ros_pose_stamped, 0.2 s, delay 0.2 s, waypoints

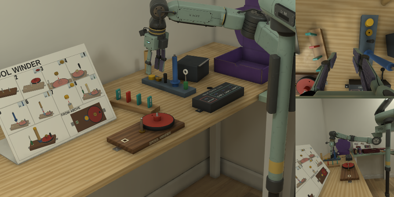R 683 414 127, 13 10 -99, 59 -81 0, 47. Base. Camera -1115 682 796, 91 -12 -40, -15 -99 -5
pose: {position: {x: 0.6829, y: 0.4144, z: 0.1270}, orientation: {x: -0.947, y: -0.310, z: -0.075, w: 0.026}}
gripper: {position: 0.0474}
base: {forward: 0.0000, left: 0.0000, turn_left: 0.000}

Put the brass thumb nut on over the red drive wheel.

pose: {position: {x: 0.7802, y: 0.3894, z: 0.1170}, orientation: {x: -0.962, y: -0.274, z: -0.016, w: 0.005}}
base: {forward: -0.0004, left: 0.0001, turn_left: 0.000}
